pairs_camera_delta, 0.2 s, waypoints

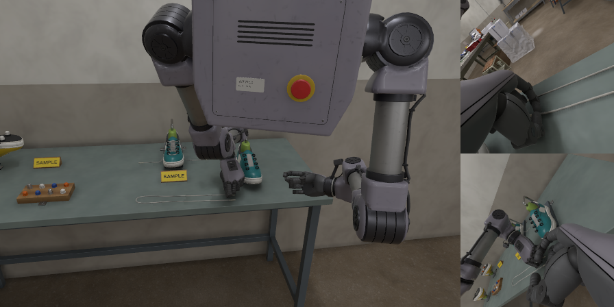R 174 82 1111, -100 0 -5, -5 -8 100, 10, tips 16 29 109, 22 64 110, 5 43 75, -11 40 66, -27 37 60. L -8 159 1278, -2 90 44, -36 -41 83, 0, tips 16 -41 108, 21 -52 109, 5 -45 63, -12 -43 56, -28 -40 51. Base. Camera 1496, 3 -90 -43

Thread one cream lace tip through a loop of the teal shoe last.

R: position x=+0 y=+0 z=+0 grip=-1 thumb thumb_x=+0 thumb_y=+0 thumb_z=+0 index index_x=+0 index_y=+0 index_z=+0 middle middle_x=+0 middle_y=-1 middle_z=+0 ring ring_x=+0 ring_y=+0 ring_z=-1 little little_x=+0 little_y=-1 little_z=+0 | L: position x=+1 y=-11 z=-6 rotation rx=+0.0 ry=-0.4 rz=-0.2 thumb thumb_x=+0 thumb_y=-4 thumb_z=-2 index index_x=+0 index_y=+4 index_z=-3 middle middle_x=+0 middle_y=+0 middle_z=+0 ring ring_x=+0 ring_y=+0 ring_z=+0 little little_x=+0 little_y=+0 little_z=+0 | base forward=+0 left=+0 turn_left=+0.0
